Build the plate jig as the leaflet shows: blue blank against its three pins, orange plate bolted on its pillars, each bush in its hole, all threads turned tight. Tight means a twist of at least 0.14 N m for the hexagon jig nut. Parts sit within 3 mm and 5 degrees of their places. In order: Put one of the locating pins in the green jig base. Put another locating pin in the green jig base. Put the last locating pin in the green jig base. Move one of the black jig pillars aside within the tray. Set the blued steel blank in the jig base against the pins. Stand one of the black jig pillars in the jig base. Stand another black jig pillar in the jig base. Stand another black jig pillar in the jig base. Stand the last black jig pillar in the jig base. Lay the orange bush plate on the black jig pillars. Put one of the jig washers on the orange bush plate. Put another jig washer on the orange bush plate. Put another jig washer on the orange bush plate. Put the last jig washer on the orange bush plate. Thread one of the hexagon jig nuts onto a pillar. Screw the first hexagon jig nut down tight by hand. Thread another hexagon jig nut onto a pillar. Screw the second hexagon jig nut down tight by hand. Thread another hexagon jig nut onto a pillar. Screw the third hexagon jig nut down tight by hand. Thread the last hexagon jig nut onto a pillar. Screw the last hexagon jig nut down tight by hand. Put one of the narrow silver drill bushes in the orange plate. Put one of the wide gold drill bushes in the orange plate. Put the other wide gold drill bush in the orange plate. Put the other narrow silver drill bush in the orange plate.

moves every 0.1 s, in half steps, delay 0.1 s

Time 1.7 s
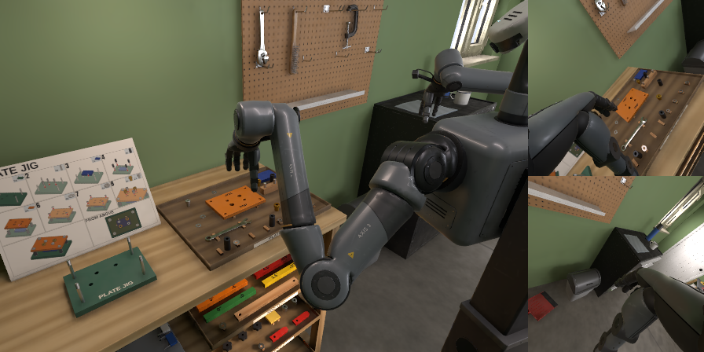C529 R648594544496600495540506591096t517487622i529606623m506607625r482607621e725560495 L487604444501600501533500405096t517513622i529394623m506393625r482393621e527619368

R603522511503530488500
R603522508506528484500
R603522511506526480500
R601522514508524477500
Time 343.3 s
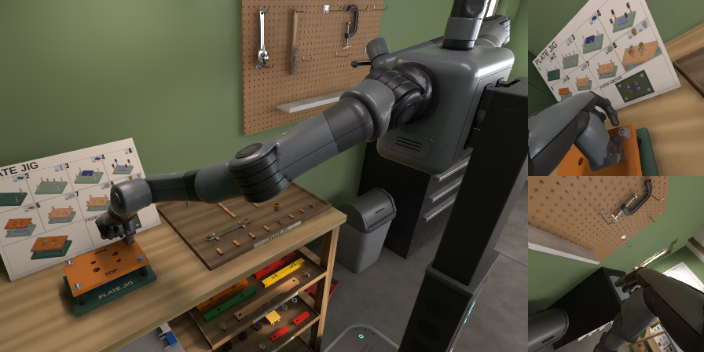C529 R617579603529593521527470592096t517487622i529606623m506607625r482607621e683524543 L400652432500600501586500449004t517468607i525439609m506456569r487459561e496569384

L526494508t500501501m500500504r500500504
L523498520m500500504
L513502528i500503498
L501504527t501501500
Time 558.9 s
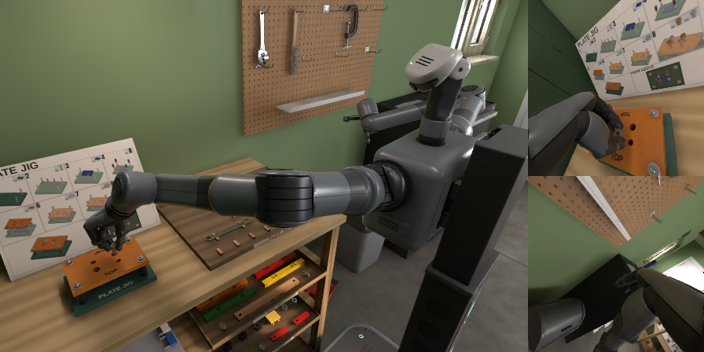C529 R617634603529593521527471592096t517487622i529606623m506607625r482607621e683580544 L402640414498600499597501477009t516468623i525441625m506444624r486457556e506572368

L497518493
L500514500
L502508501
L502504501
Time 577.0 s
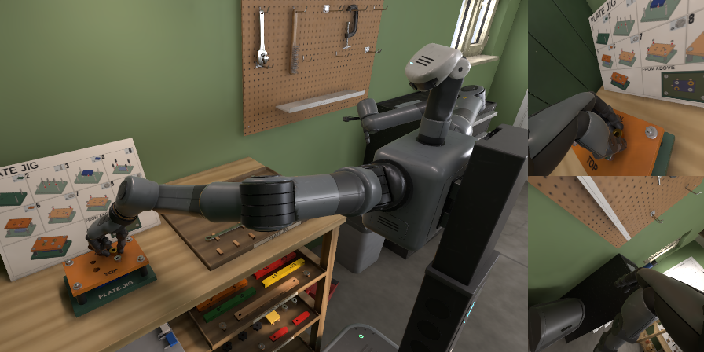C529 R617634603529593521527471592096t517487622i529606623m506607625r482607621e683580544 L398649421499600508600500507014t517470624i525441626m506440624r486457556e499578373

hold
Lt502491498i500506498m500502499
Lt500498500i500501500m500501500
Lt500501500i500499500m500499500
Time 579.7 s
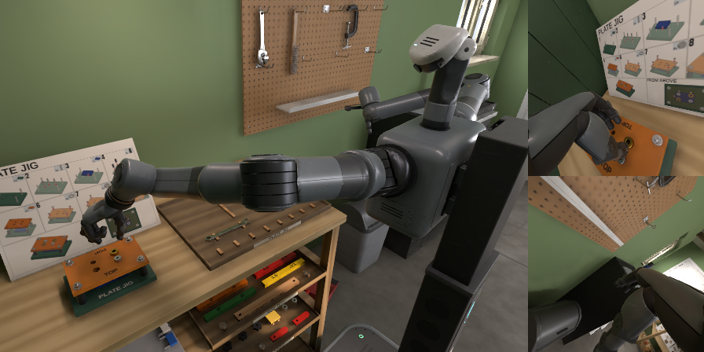C529 R617621603530593521527471592096t517487622i529606623m506607625r482607621e683568544 L398636421499600508600500507034t517478624i526428625m506428625r487460566e500566373

R500460500e500458500 L500458500e500458500
R500460500e500458500 L500458500e500458500
R500458500e500458500 L500458500e500458500
R500460500e500460500 L500460500e500458500
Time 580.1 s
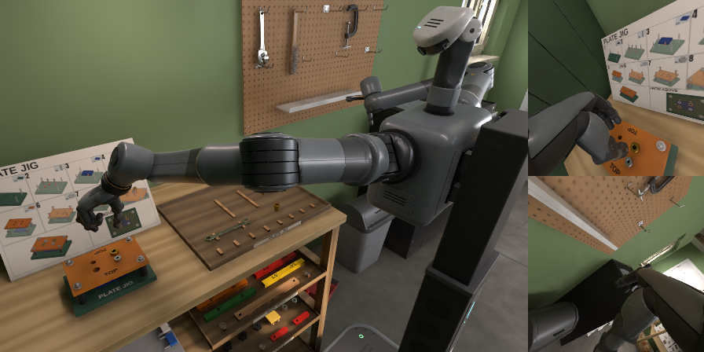C529 R617612603529593521527471592096t517487622i529606623m506607625r482607621e683559543 L398627421499600508600500507034t517478624i526428625m506428625r487460566e500557373

R500460500e500460500 L500460500e500458500
R500462500e500460500 L500462500e500460500
R500462500e500460500 L500462500e500460500
R500460500e500460500 L500460500e500460500
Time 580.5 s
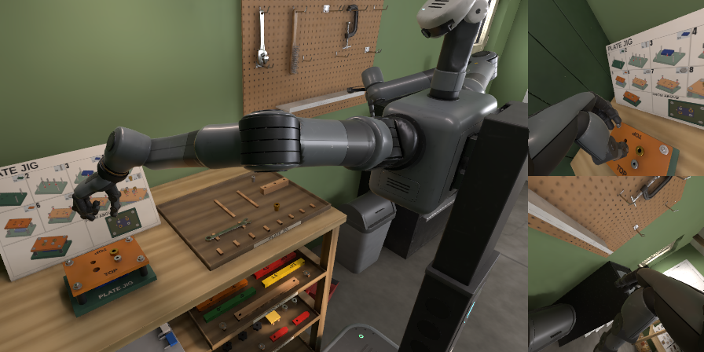C529 R617603603529593521527471592096t517487622i529606623m506607625r482607621e683550544 L398618421499600508600500507034t517478624i526428625m506428625r487460566e500548373

R500460500e500460500 L500460500e501460498
R500464500e500460500 L501464498e500460500
R500474500e499466502 L500474500e499466502
Le500480500
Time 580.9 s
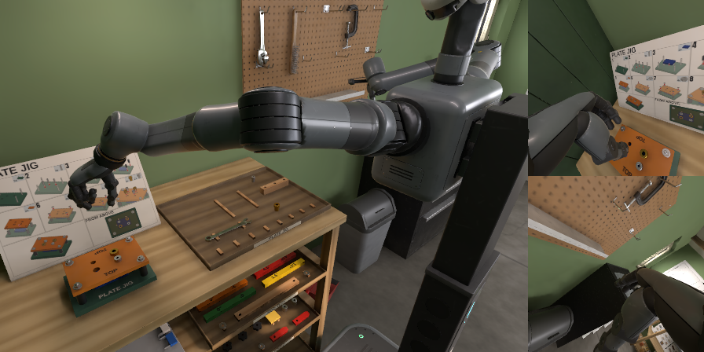C529 R617595603529593521527471592096t517487622i529606623m506607625r482607621e683541544 L398610421499600508600500507034t517478624i526428625m506428625r487460566e499540373

R500498500
hold
hold
hold
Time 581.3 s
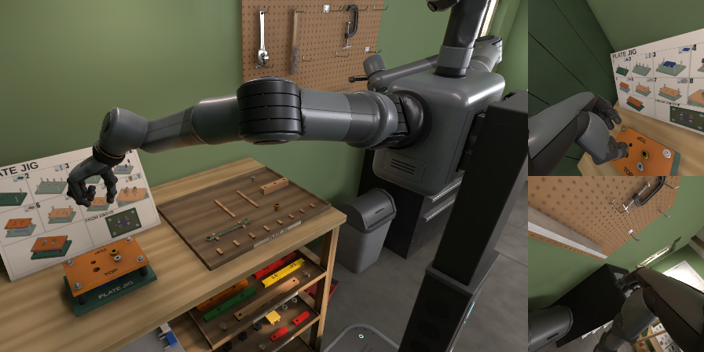C529 R617594603529593521527471592096t517487622i529606623m506607625r482607621e682539544 L398609421499600508600500507034t517478624i526428625m506428625r487460566e499537373

L516502508
L532508521
L550516533
L562520541500502500500
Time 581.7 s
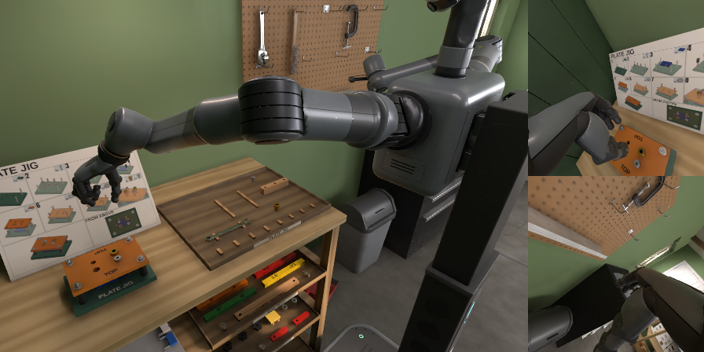C529 R617593603529593521527471592096t517487622i529606623m506607625r482607621e682539544 L401610423499600508600500507034t517478624i526428625m506428625r487460566e500537373

L575526550500508500500
L583528556499512502500
L587530558497516501500
L584530558498516499500
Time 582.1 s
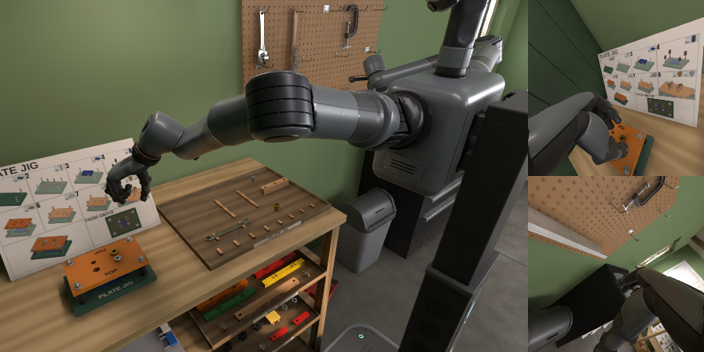C529 R617593603529593521527471592096t517487622i529606623m506607625r482607621e682539544 L416615433499600508600501502034t517478624i526428625m506428625r487460567e503534370

L585532559498518499500
L585532559498518499500
L584530558500516500500
L585530559500516500500
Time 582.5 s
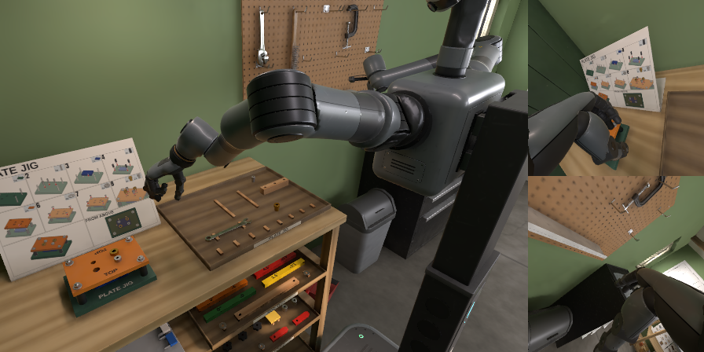C529 R617593603529593521527471592096t517487622i529606623m506607625r482607621e682539544 L435622446500600506599501490034t517478624i526428625m506428625r487460567e503534370

L587530558498516499500
L585530557498516499500
L584530558498518499500
L585532559498518499500
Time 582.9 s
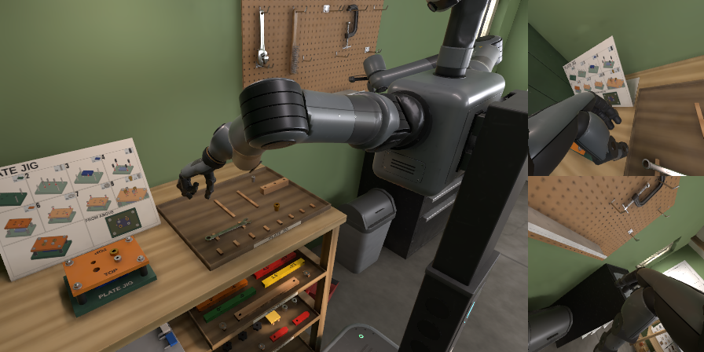C529 R617593603529593521527471592096t517487622i529606623m506607625r482607621e682539544 L454628458500600505598501478034t517478624i526428625m506428625r487460567e500538372

L585530559500516500500
L587530558500516500500e471542536
L585532557497516501500e469550539
L584530558497516501500e471558548
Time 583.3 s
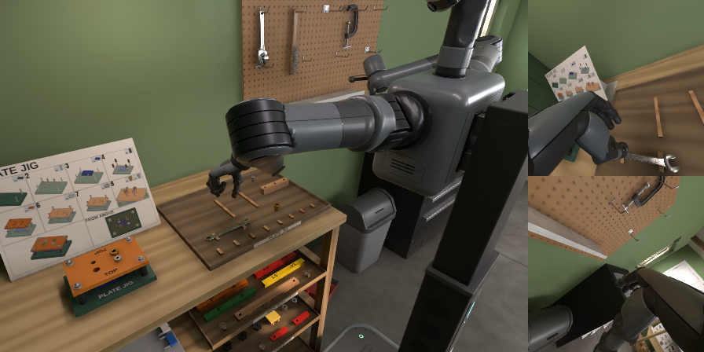C529 R617593603529593521527471592096t517487622i529606623m506607625r482607621e682539544 L472635471501600504594501466034t517478624i526428625m506428625r487460567e494547377

L585530559498516499500
L585530559500516500500
L585532557500516500500
L583532556498516499500e486562568
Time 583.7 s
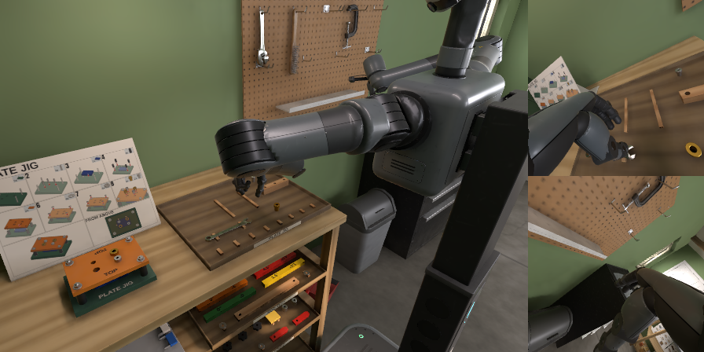C529 R617593603529593521527471592096t517487622i529606623m506607625r482607621e682539544 L491641483500600503589501455034t517478624i526428625m506428625r487460567e489561388

L572532551498518499500
L562530544499518502500
L547532531498516499500
L533530522498516499500
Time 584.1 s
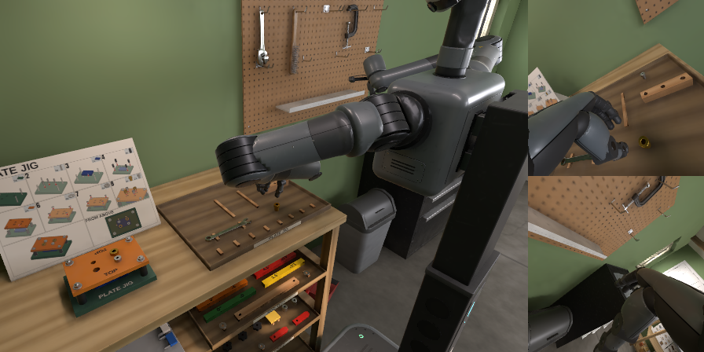C529 R617593603529593521527471592096t517487622i529606623m506607625r482607621e682539544 L507648494500600502583501444034t517478624i526428625m506428625r487460567e487573401

L518530512500516500500
L508526503500516500500
L500518500
L500512500
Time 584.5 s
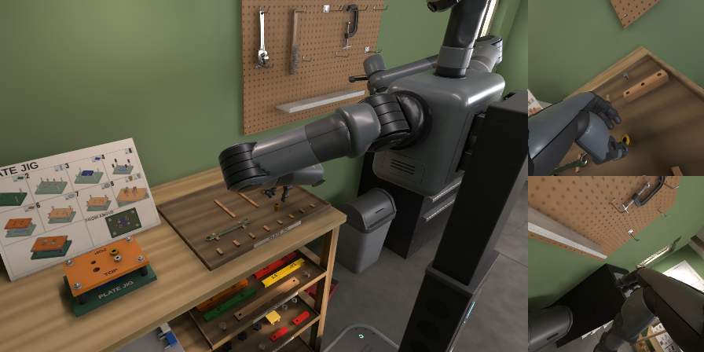C529 R617593603529593521527471592096t517487622i529606623m506607625r482607621e682539544 L512654497500600500575500434034t517478624i526428625m506428625r487460567e487577405

L502508501500500500500
L500506500
hold
hold
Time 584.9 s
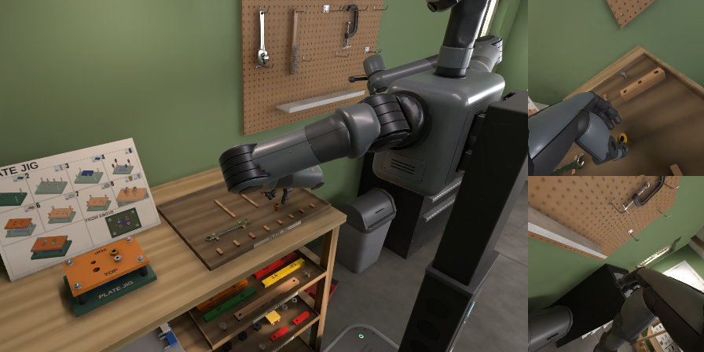C529 R617593603529593521527471592096t517487622i529606623m506607625r482607621e682539544 L512656497500600500574500433034t517478624i526428625m506428625r487460567e488578405

hold
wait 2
L498506496
L497514493
L496522495e501502503
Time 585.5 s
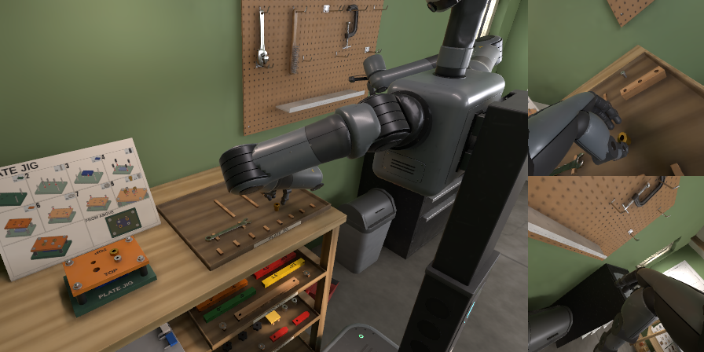C529 R617593603529593521527471592096t517487622i529606623m506607625r482607621e682539544 L511657497500600500574500433034t517478624i526428625m506428625r487460567e488579404

L499522497
L500516500
L502512501499502502500
hold
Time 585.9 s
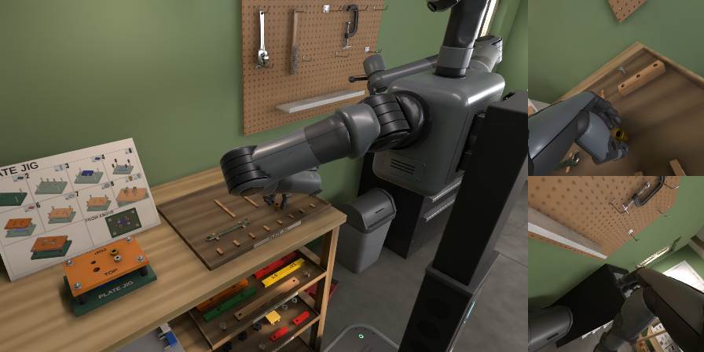C529 R617593603529593521527471592096t517487622i529606623m506607625r482607621e682539544 L511661496500600500574500433034t517478624i526428625m506428625r487460567e488580405

hold
L498500499
Lt500495500i500505500m500506500
hold
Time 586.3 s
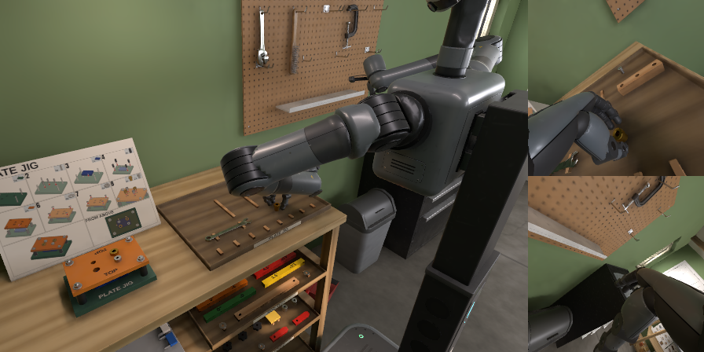C529 R617593603529593521527471592096t517487622i529606623m506607625r482607621e682539544 L511662496500600500574500433033t517478624i526428625m506428625r487460567e488580405

Lt500495500i500505500m500506500
Lt500496500i500505500m500506500
Lt500496500i500505500m500506500
Lt500496500i500505500m500506500
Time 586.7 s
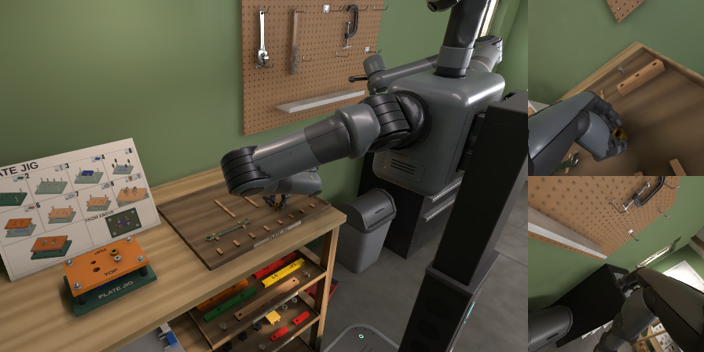C529 R617593603529593521527471592096t517487622i529606623m506607625r482607621e682539544 L511662496500600500574500433019t517472624i525436625m506437625r487460567e488580405

Lt500498500i500505500m500506500
Lt500497499i500501499m500502499
Lt501493498i500502499m500502498r500500499
Lt501488497i500503499m500503498r500500497
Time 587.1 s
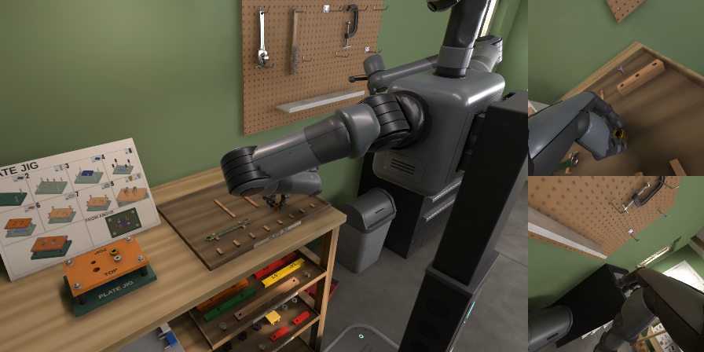C529 R617593603529593521527471592096t517487622i529606623m506607625r482607621e682539544 L511662496500600500574500433016t517471624i525438625m506440625r487460566e488580405

Lt501489497i500504499m500505498
Lt501489497i500506498r500500497
Lm500506497r500500497
Lr500500497
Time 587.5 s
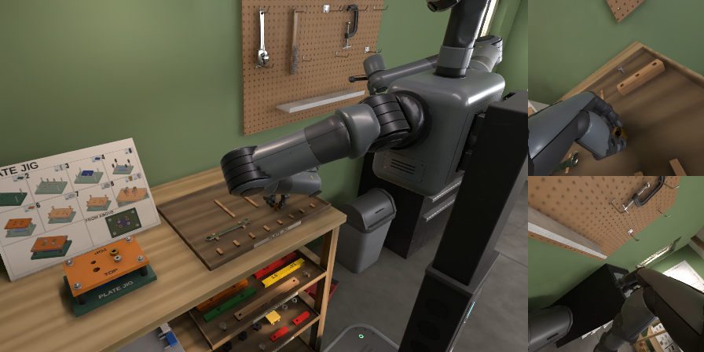C529 R617593603529593521527471592096t517487622i529606623m506607625r482607621e682539544 L511662496500600500574500433014t517469623i525438624m506440625r487460563e488580405

Lr500500497
L500492500
L500480500r500499497
L498464499
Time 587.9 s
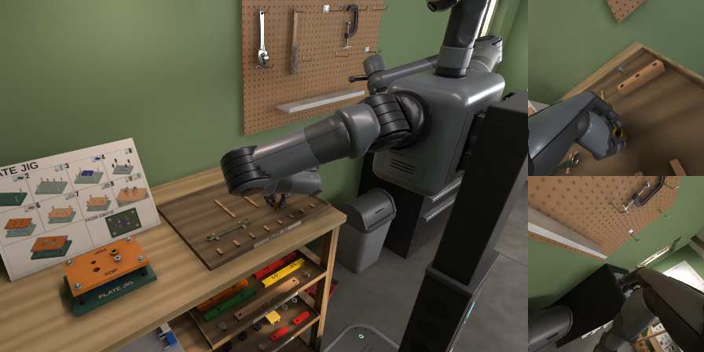C529 R617593603529593521527471592096t517487622i529606623m506607625r482607621e682539544 L511661496500600500574500433014t517469623i525438624m506440624r487460559e488580405

L496450495
L482444483m500505498r500499499
L462450470
L442460454500498500500e501434441
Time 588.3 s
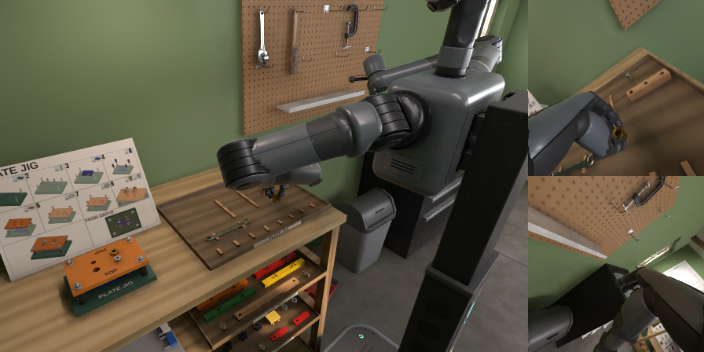C529 R617594603529593521527471592096t517487622i529606623m506607625r482607621e682539544 L508651494500600500574500433014t517469623i525438624m506440624r487458557e487574402

L425472443500494500500e509430429
L416484435500490500500e517432432
L415492433500490500500
L415492433500490500500
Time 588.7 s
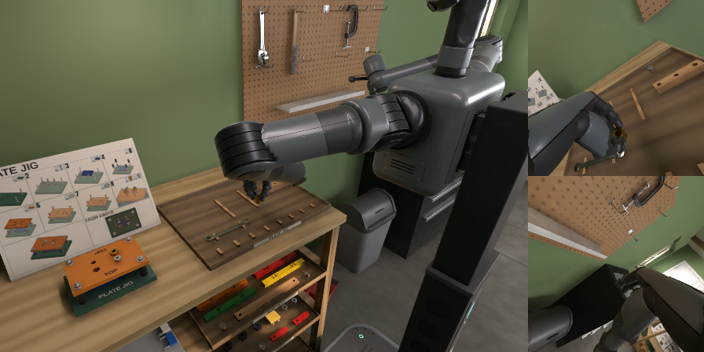C529 R617593603529593521527471592096t517487622i529606623m506607625r482607621e682539544 L492645482500600500577500437014t517469623i525438624m506440624r487458557e489560388

L415492433500488500500
L415492433500488500500
L413494435500490500500
L416494435500490500500
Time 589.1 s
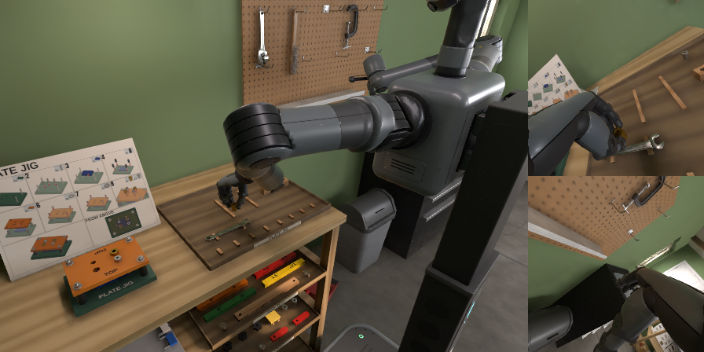C529 R617593603529593521527471592096t517487622i529606623m506607625r482607621e682539544 L473644468500600500582500443014t517469623i525438624m506440624r487458557e494549377

L415492436500490500500
L413492435500490500500
L415494433500488500500
L415494433500488500500
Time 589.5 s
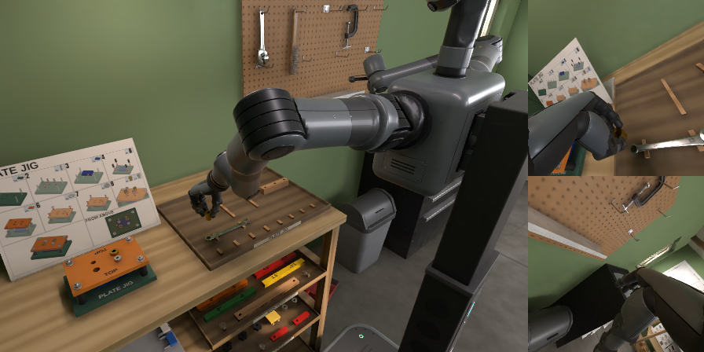C529 R617593603529593521527471592096t517487622i529606623m506607625r482607621e682539544 L455643454501600500586500449014t517469623i525438624m506440624r487458557e499542372

L416492435502490501500
L415492433502490501500
L415492433500488500500
L413492435500488500500
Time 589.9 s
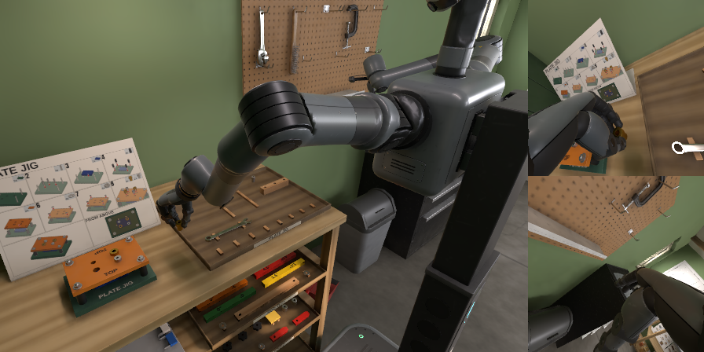C529 R617593603529593521527471592096t517487622i529606623m506607625r482607621e682539544 L437641440500600501590500456014t517469623i525438624m506440624r487458557e501539370

L415492436500490500500
L416494435500490500500
L416494435500490500500
L416494435500490500500
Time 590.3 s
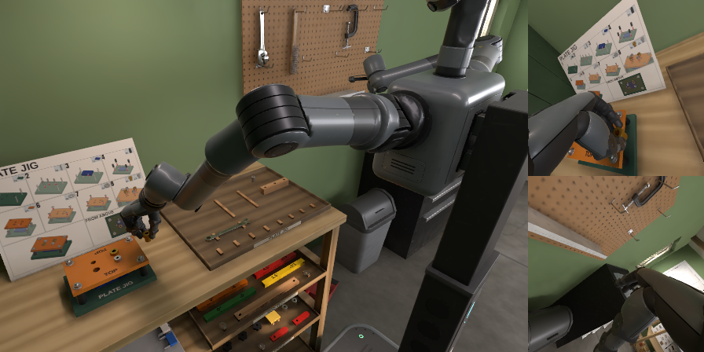C529 R617593603529593521527471592096t517487622i529606623m506607625r482607621e682539544 L418640425501600501593500464014t517469623i525438624m506440624r487458557e500540371

L416494435500488500500
L422494441500488500500e477518528
L430498446498490499500e475518534
L441500456497490501500
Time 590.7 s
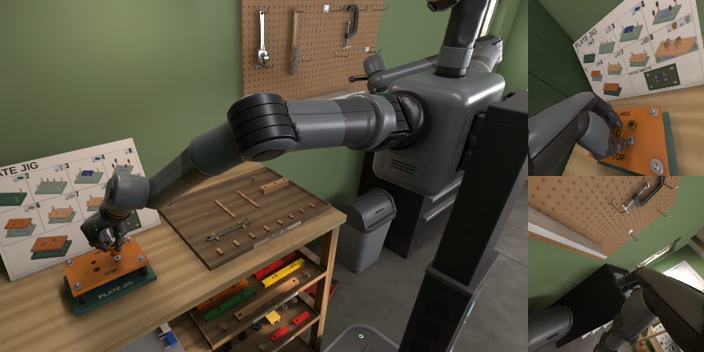C529 R617593603529593521527471592096t517487622i529606623m506607625r482607621e682539544 L400639412501600502596500471014t517469623i525438624m506440624r487458557e496544375

L454508464499490502500
L469514474500492500500
L482518483
L491518492
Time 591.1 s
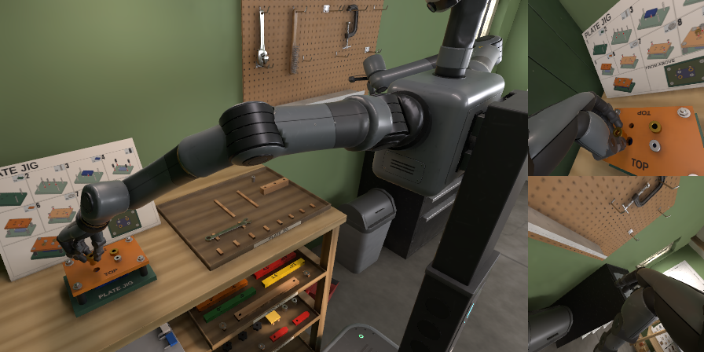C529 R617593603529593521527471592096t517487622i529606623m506607625r482607621e682539544 L392641406501600502597499477014t517469623i525438624m506440624r487458557e492549381

L497514498
L500510500
hold
L500502500
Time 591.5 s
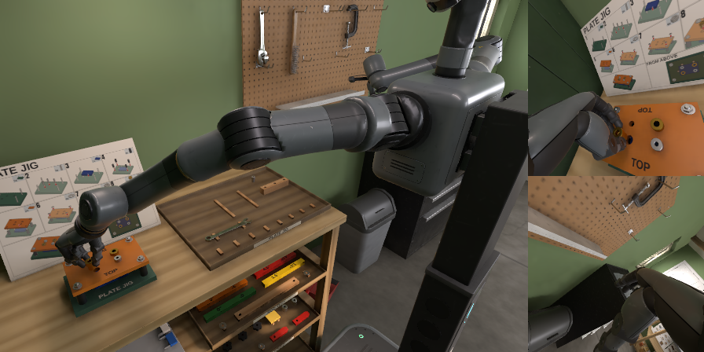C529 R617593603529593521527471592096t517487622i529606623m506607625r482607621e682539544 L391644405501600502597499477014t517469623i525438624m506440624r487458557e491552382

hold
hold
L500500500
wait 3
Lt500490497r500499499
hold
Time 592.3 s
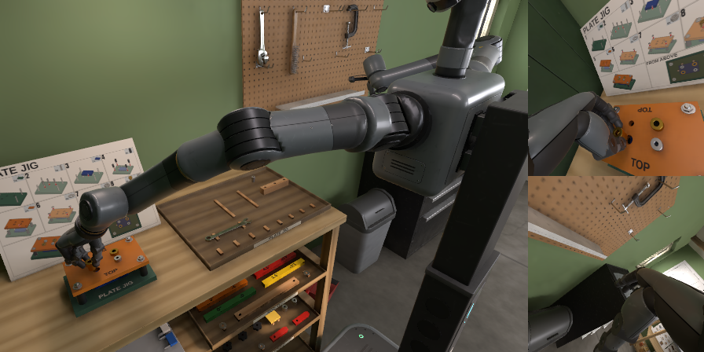C529 R617593603529593521527471592096t517487622i529606623m506607625r482607621e682539544 L391644405501600502597499477014t517469623i525438624m506440624r487458557e491552383

hold
L502500501
L505502503
L508504503499500502500
